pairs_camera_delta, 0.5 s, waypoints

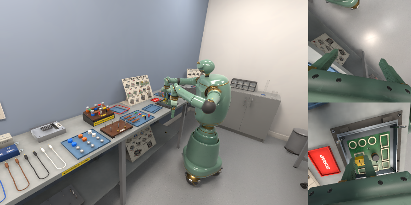R 136 -54 1691, -7 93 37, 80 27 -54, 23. L 148 87 1181, -7 93 37, -7 36 -93, 110. Base. Camera 627, 7 -93 -37

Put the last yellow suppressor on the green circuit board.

R: position x=-1 y=+16 z=+7 rotation rx=+0.0 ry=+0.4 rz=+0.1 grip=-23 | L: position x=+0 y=+0 z=+0 rotation rx=-0.1 ry=+0.4 rz=-0.2 | base forward=+0 left=+0 turn_left=+0.0
